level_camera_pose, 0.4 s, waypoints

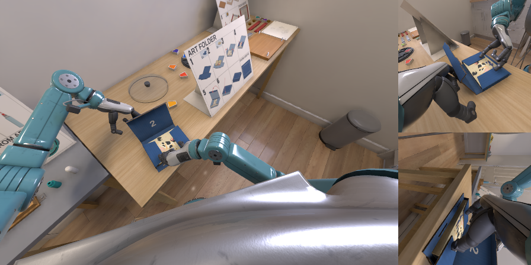R -113 499 214, -46 65 60, -80 -2 -60, 53, tips 9 1 124, 12 93 125, 6 44 73. L -268 448 278, 11 89 -44, -84 -16 -52, 36, tips 15 -11 113, 15 -81 114, 6 -43 75. Base. Camera 526, 0 86 51, 100 0 0
R472625303454565560420498440053t500500500i500500500m500500500 L433612320511589456416484448036t500500500i500500500m500500500 B500500500

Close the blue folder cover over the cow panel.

R472627304456567560420500440054t506499500i503500501 L448623328520588458415494448037i500497500
